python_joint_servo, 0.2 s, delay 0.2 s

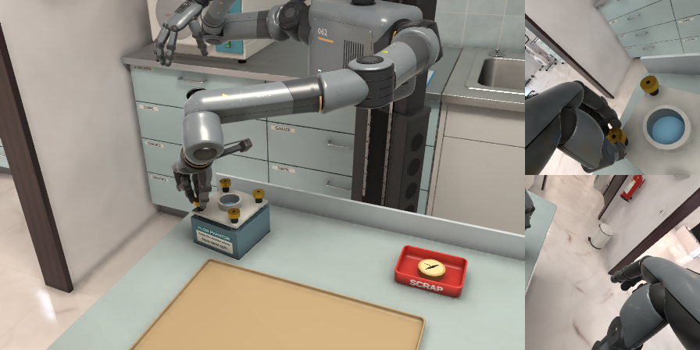R joints 39 71 -5 139 71 -104 58, 478 -225 1187, 1 0 -100, 100 0 1, 96, tips 17 -13 122, 29 106 123, 6 107 125, -18 107 121. L joints 82 40 -74 55 127 -75 -74, 664 102 975, -1 0 -100, 15 99 -1, 17, tips 17 -30 123, 25 -65 125, 6 -62 124, -14 -42 56. Torso joints 666. Base. Camera 1141 962 1570, -53 -70 -49, -78 62 -3
right.servo_j([0.678, 1.244, -0.090, 2.422, 1.245, -1.807, 1.015])
right.gripper.move(0.096)
right.move_thumb(0.017, -0.013, 0.122)
right.move_index(0.029, 0.106, 0.123)
right.move_middle(0.006, 0.107, 0.125)
right.move_ring(-0.018, 0.107, 0.121)
left.servo_j([1.431, 0.699, -1.299, 0.960, 2.224, -1.306, -1.285])
left.gripper.move(0.017)
left.move_thumb(0.017, -0.030, 0.123)
left.move_index(0.025, -0.065, 0.125)
left.move_middle(0.006, -0.062, 0.124)
left.move_ring(-0.014, -0.042, 0.056)
torso.move(0.666)
base.move(0.000, 0.000, 0.000)

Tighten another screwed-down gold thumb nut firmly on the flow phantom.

right.servo_j([0.676, 1.245, -0.087, 2.423, 1.246, -1.807, 1.016])
left.servo_j([1.430, 0.710, -1.298, 0.979, 2.222, -1.298, -1.278])
left.gripper.move(0.018)
left.move_thumb(0.017, -0.029, 0.123)
left.move_index(0.025, -0.066, 0.125)
left.move_middle(0.006, -0.064, 0.124)
left.move_ring(-0.013, -0.042, 0.057)
